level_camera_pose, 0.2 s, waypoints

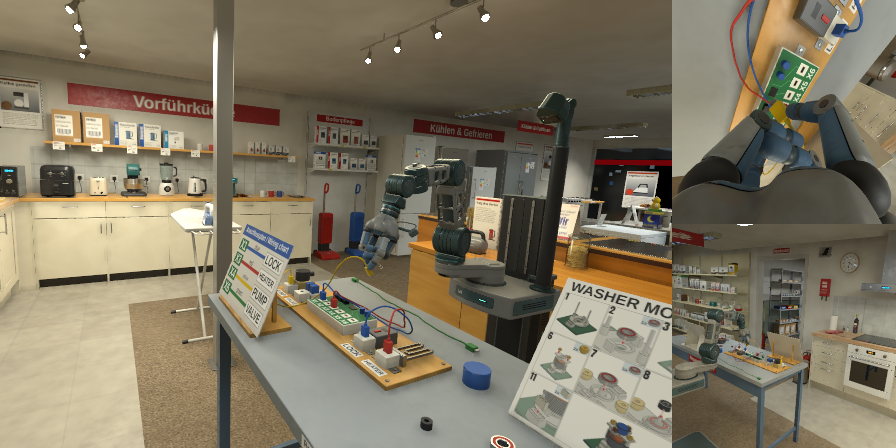R 115 285 1119, -33 92 -22, -92 -36 -15, 0, tips 0 21 129, 16 0 155, 0 -19 96, -17 0 155. Base. Camera 467, 1 15 99, 100 -5 0
R529571530467592478408464485000t500500500i500500500m500500500r500500500 B500500500

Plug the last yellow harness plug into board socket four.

R520571524448581473422442475000t500508492i481500489m500495503r519500489
